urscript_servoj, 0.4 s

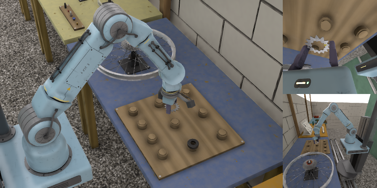R joints -3 39 -5 109 -4 38 -146, 548 -7 896, -1 0 -100, -77 -64 0, 59. Torso joints 536. Base. Camera -16 -909 1949, 33 66 -67, 89 -45 -1
servoj([-0.0486, 0.6735, -0.0861, 1.9015, -0.0690, 0.6688, -2.5448])
rq_move(46)
set_torso([0.536])
set_base([0.000, 0.000, 0.0000])

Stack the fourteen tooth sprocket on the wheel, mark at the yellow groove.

servoj([-0.2900, 0.6039, -0.1726, 1.8386, -0.0613, 0.8302, -2.3089])
rq_move(56)
